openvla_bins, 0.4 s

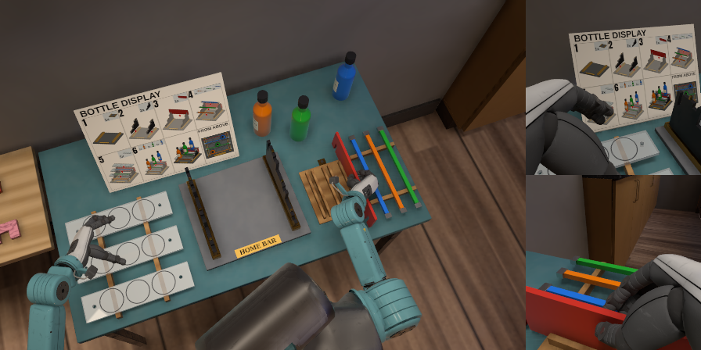R 276 4 1535, -22 -27 94, 94 -31 13, 3, tips 17 40 122, 21 58 123, 4 58 121. L -371 164 1282, 59 8 80, 36 86 -35, 96, tips 15 12 123, 21 -106 124, 4 -106 125. Base. Camera 1493, 1 -38 -93

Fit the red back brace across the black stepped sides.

126 116 99 128 125 125 0 128 128 128 128 128 128 128 128 128 128 128 128 128 128 128 255 128 128 128 128 128 128 128 128 128 128 128 128
